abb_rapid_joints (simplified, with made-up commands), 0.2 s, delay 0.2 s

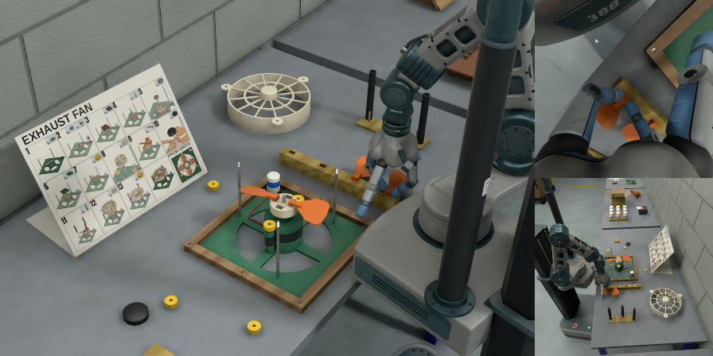R joints 94 -119 8 142 0 30 13, 274 -63 852, 0 0 -100, 98 20 0, 11, tips 0 -15 157, 123 0 139, 0 15 157, -123 0 140. Torso joints 578. Base. Camera -609 1089 2024, 58 -52 -63, -67 -74 0
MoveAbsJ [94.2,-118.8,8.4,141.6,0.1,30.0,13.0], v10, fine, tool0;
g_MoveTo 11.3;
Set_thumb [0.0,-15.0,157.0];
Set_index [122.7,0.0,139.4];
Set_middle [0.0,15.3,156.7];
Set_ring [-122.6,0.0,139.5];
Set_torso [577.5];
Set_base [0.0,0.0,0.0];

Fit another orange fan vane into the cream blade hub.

MoveAbsJ [92.8,-119.9,2.6,139.1,0.2,38.3,15.5], v150, fine, tool0;
g_MoveTo 0.0;
Set_thumb [0.0,-8.9,153.8];
Set_index [111.1,0.0,148.4];
Set_middle [0.0,5.9,151.8];
Set_ring [-110.8,0.0,148.6];
